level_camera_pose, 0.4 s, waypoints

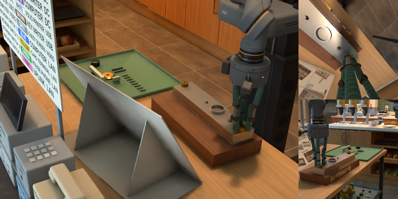R 263 649 1025, -1 100 0, 88 1 47, 24. Camera 1567, 0 49 87, 100 -1 0
R566662506499600500588501547024

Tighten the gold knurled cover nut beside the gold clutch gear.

R566662506500600499600501505018
